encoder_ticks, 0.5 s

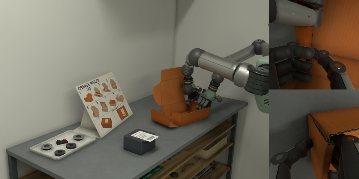R joints 104 33 -118 109 -49 -4 79, 547 -82 34, 22 26 -94, 5 96 28, 5, tips 0 -10 143, 23 13 146, 0 13 146, -23 13 146. L joints 101 0 -114 61 -61 27 61, 627 -60 70, -1 -24 -97, 11 97 -24, 0, tips 0 -1 145, 23 -10 109, 0 -11 109, -23 -11 108. Torso joints 657. Base. Camera -544 1649 721, 67 -69 -27, -71 -70 2
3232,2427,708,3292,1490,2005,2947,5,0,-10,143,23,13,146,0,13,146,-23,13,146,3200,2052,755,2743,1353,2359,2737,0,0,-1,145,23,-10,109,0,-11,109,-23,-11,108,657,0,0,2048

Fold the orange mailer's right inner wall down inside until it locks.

3228,2425,707,3288,1494,2004,2945,0,0,-5,141,23,9,145,0,8,144,-23,8,144,3200,2055,756,2748,1353,2356,2738,0,0,0,145,23,-11,108,0,-11,109,-23,-11,108,657,0,0,2048
